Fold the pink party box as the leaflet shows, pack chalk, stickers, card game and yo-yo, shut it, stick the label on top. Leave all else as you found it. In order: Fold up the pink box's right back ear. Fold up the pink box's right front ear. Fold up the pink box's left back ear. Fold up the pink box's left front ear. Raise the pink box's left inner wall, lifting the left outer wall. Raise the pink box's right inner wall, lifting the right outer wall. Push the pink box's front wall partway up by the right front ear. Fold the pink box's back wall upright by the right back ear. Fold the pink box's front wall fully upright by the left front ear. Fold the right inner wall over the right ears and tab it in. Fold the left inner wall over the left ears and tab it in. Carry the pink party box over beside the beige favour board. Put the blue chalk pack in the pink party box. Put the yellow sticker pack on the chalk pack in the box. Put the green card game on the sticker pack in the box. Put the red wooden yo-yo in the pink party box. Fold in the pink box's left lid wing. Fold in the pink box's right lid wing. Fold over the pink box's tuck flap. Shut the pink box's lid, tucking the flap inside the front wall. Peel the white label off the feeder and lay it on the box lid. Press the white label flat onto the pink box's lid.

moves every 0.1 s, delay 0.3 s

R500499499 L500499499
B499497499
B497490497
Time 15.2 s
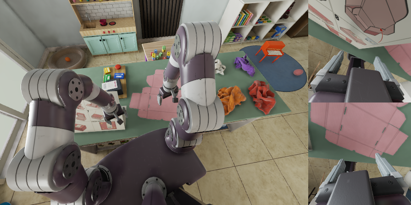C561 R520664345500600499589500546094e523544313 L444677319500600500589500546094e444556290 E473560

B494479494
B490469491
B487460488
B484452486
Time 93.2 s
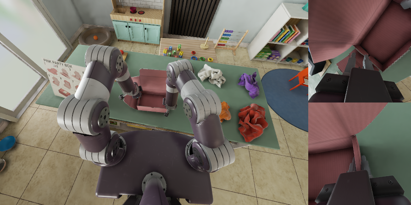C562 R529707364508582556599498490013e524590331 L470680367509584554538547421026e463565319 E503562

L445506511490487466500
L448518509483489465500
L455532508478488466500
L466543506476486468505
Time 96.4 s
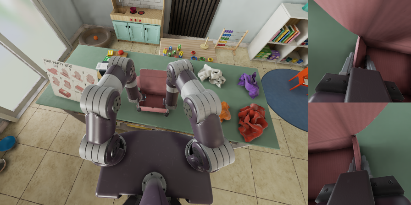C562 R530707364508583555599498489013e525590331 L474705372507585553599499489034e468587333 E503562

L498502500500500502490
L500502500500499502490
hold
L502503500500500503494
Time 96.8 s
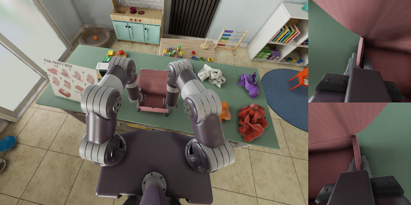C562 R530707364508583555599498489013e525590331 L472705371503585553599504488021e469587333 E503562

hold
L502503500500500503495
hold
hold
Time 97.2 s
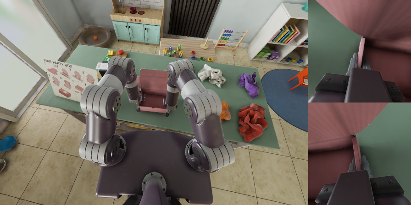C562 R530707364508583555599498489013e525590332 L472705372503585553599503488015e468587333 E503562

hold
hold
hold
hold
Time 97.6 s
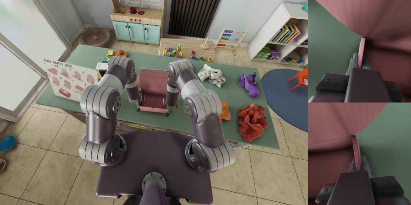C562 R530707364508583555599498489013e525590332 L471705372503585553599503489014e468587333 E503562

hold
L501503500504500502509
L500504500508500501500
L500506500509500501509
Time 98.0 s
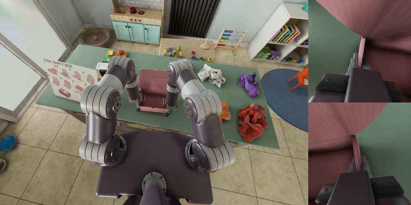C562 R530707364508583555599498489013e525590332 L471705372503585553599504489014e468587333 E503562

L500508498506499501500
L500510497503500501500
L500511497
L500512497
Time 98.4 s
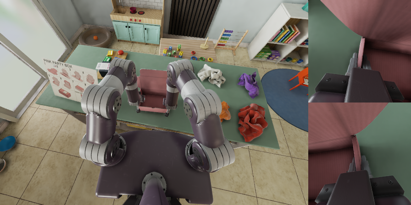C562 R530707364508583555599498489013e525590332 L471705372503580560599505489016e468590333 E503562

L500512497
hold
hold
hold
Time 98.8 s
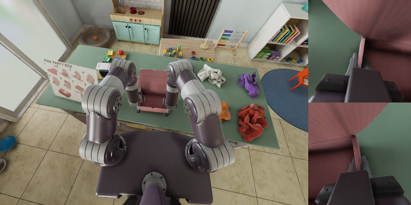C562 R530708364508583555599498489013e525590332 L471706373503580560599505489016e468591333 E503562

hold
L500510497502500500504
L500506497
L500503497
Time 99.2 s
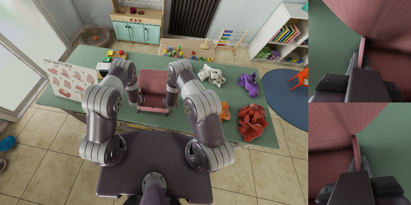C562 R530707364508583555599498489013e525590332 L471706373503580560599505489016e469591333 E503562

L501502497503501502504
L501502498
L501504499
L501506499
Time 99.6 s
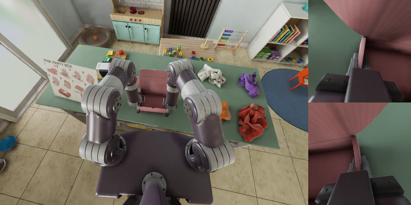C562 R530707363507583555599498490013e525590331 L471706372504580560599504489013e468590333 E503562

hold
hold
L501508499502500502509
hold
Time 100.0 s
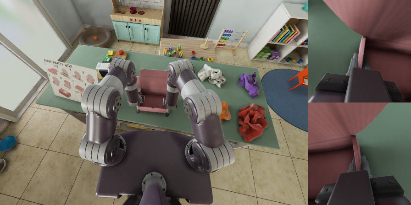C562 R530707364507583555599498490013e525590332 L471706372504580560599504489013e468591333 E503562

L501510499
hold
L501511499502500501509
L501512499
hold
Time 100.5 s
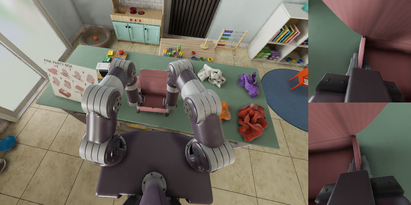C562 R530708364507583555599498490013e525590332 L471706372503580560599504489014e468591333 E503562

hold
hold
hold
hold
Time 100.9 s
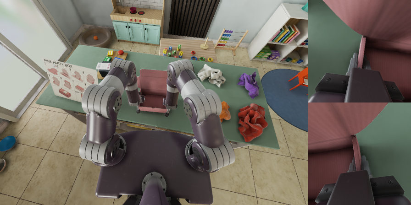C562 R530707364507583555599498490013e525590332 L471706372503580560599504489015e468591334 E503562

L501511499503501500509
L501512499
L501512499502501500509
L501513499
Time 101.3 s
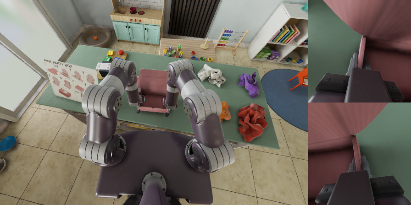C562 R530707364507583555599498490013e525590332 L471707372503580560599504489015e468591334 E503562

L500513500503501500509
L500513500
L500513500
hold
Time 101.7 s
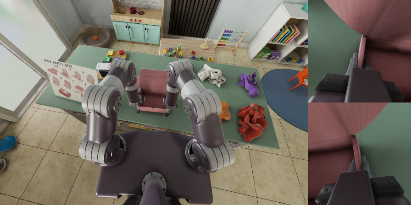C562 R530707364507583555599498490013e525590332 L471707372504581559599504489016e468591334 E503562

L500513500
hold
hold
L500513500
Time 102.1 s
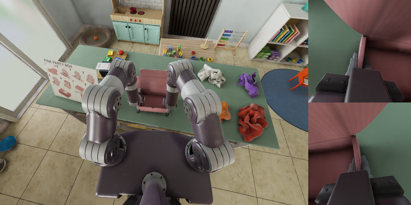C562 R530707364507583555599498490013e525590332 L471707372504581559599504489016e468591334 E503562

hold
hold
hold
hold
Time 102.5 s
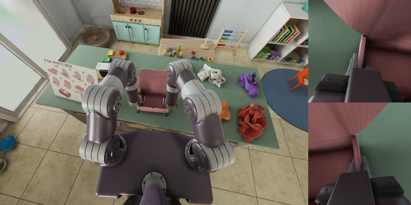C562 R530707364507583555599498490013e525590332 L471707372504581559599504489016e468591334 E503562

hold
hold
hold
hold
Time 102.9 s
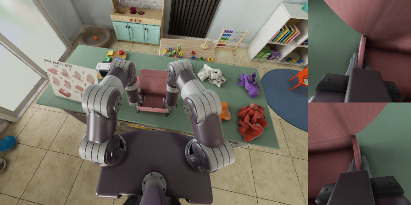C562 R530707364507583555599498490013e525590332 L471707372504581559599504489016e468591334 E503562

hold
hold
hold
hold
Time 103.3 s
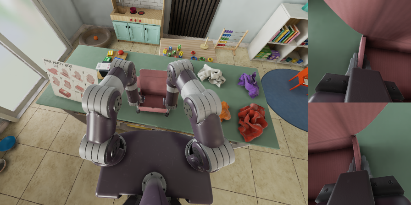C562 R530707364507583555599498490013e525590332 L471707372504581558599504489016e468591334 E503562

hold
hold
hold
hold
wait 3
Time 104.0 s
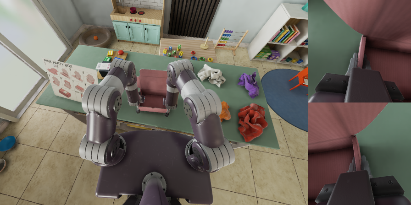C562 R530707364507583555599498490013e525590332 L471707372504581558599504489016e468591334 E503562

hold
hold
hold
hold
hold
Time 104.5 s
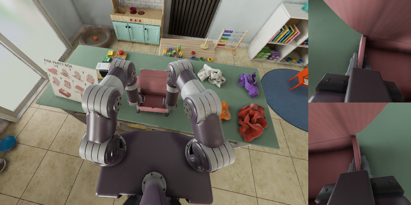C562 R530707364507583555599498490013e525590332 L471707372504581558599504489016e468591334 E503562

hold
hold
L500513501
hold
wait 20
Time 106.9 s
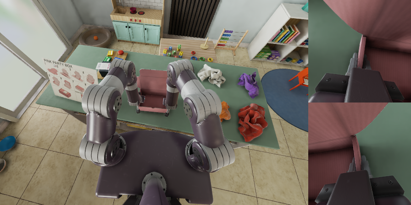C562 R530707364507583555599498490013e525590332 L471707372504581558599504489016e468591334 E503562

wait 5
R498503502502500499500 L500513501504500500490
R496502504500500500500 L500509501500500499500
R494499504498500501511 L500502500496500499510
R493490501497501501500 L500492497494501500506
R495477495497500503522 L500478491495501499519
R497461484494498510500 L498460483494501498500
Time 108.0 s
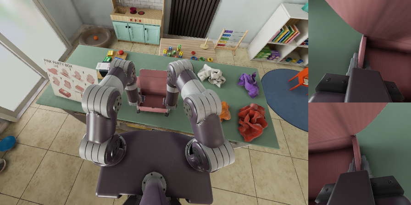C562 R530707364507583555599498490013e525590332 L471707372504582558599502490013e468591334 E503562

R499451475489496515500 L497450474489501499500
R502455473481498509500 L495455474481500502500
R504466476474499499500 L492465478475500504500
R505478483473500495500 L490477484473500504500
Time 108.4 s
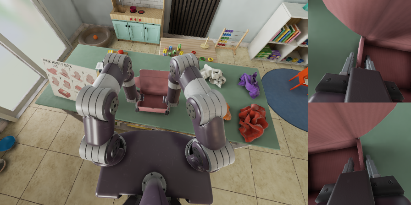C562 R528698360500587550599505491038e528578326 L471698366507587550599499488038e466579328 E503562

R506486487475500495500 L488487488474500505500
R507491489478501496500 L486490489477500504500
R502495491486508498500 L479488481486499503500
R495498492494517500500 L471485471495498501500
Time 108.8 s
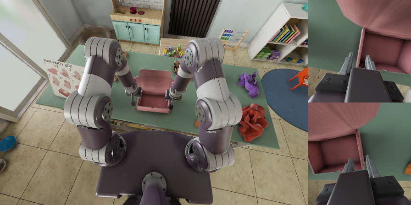C562 R528683352496598520599506490038e535560320 L468683359503598520599499489038e463561323 E503562

R487501492498523500500 L462483461500498500500
R480502493499527499500 L456483454501498500500
R476503495499529499500 L456484454500497500500
R474504495499531500500 L460486458500497501500
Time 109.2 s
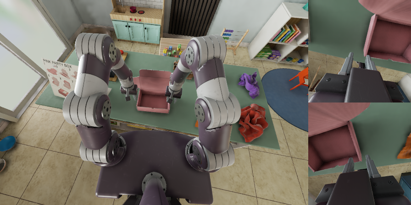C562 R529681347499600498597500477038e535559319 L460678350500600498599500490038e458557320 E503562

R474504495500532500500 L469489467500498501500
R474504495500532500500 L479493476
R473505494500533500500 L489496487
R472506493501534500503
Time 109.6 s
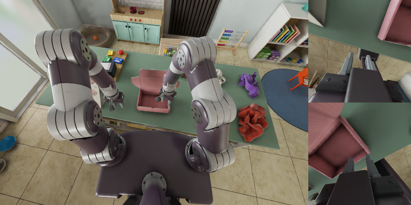C562 R520682345500600497579498438038e529561320 L442671332501600500600499493038e447548308 E503562

R471507494502535500500 L500499499500499501500
R472508494502535500500
R478507495501532500500
R484504496501527500500
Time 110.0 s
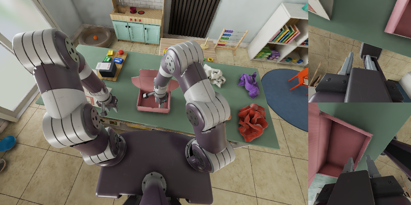C562 R508684343500600498540498408041e520563318 L437669326500600500600500494038e443546304 E503562

R493502497501516500500
L501500499
hold
hold
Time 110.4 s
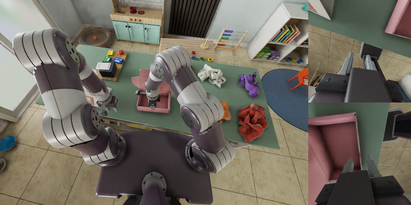C562 R498687341501600500494500400041e513566317 L437669326500600500600500495038e443546304 E503562

hold
R500499499
hold
R502499499
hold
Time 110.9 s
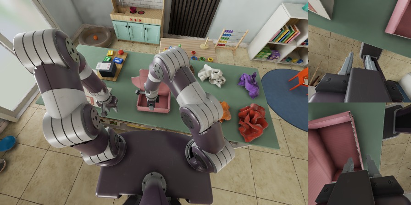C562 R497687341500600500489500401041e512567316 L437669326500600500600500495038e443546304 E503562

hold
hold
R502519497500499500500
R503537496500498500500
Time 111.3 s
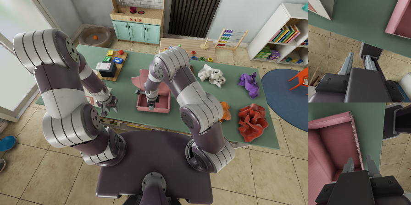C562 R497687341500600500489500401041e512566316 L437669326500600500600500495038e443546304 E503562

R502537498
R501525499
R501513498
hold
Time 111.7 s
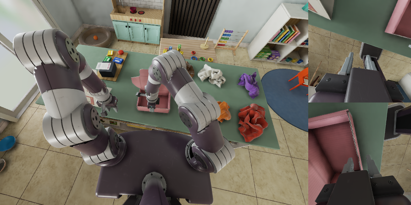C562 R498695341501600500491500400041e511573319 L437669326500600500600500495038e443546304 E503562

R501500499
hold
R501499500500500501479
hold
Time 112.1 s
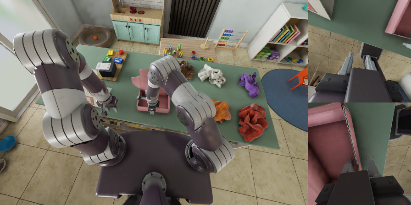C562 R498702340500600500491500400041e509579321 L437669326500600500600500495038e443546304 E503562

hold
hold
R500500499500500500480
hold
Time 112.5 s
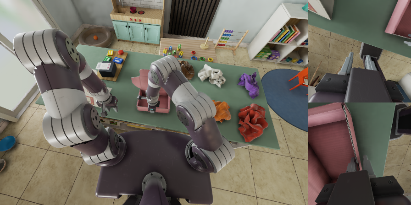C562 R498702341500600500491500400020e510579321 L437669326500600500600500495038e443546304 E503562

R501500499
hold
hold
hold
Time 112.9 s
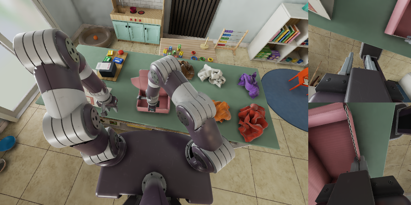C562 R498702341500600500491500400006e510579321 L437669326500600500600500495038e443546304 E503562

R501488499
R502476498
R507471494499499500500
R514471488497498500500
R520474482495497500500
R524477477495497500500
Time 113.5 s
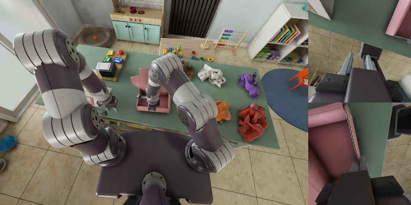C562 R498698340499600500491500400006e511574320 L437669326500600500600500495038e443546304 E503562

R524482471495498500500
R523486464494499500500
R522490456494500500500
R521493454494500500500
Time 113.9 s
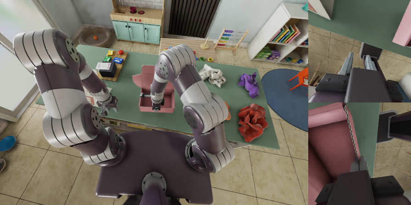C562 R505687333499600494495494400006e517563316 L437669326500600500600500495038e443546304 E503562

R514496469
hold
hold
hold
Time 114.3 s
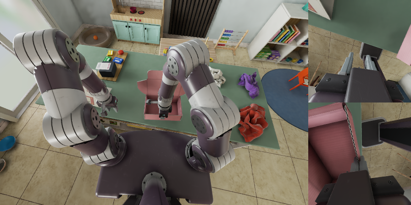C562 R514682316499599486496486401006e522557311 L437669326500600500600500495038e443546304 E503562

hold
hold
B498502499
B494510496
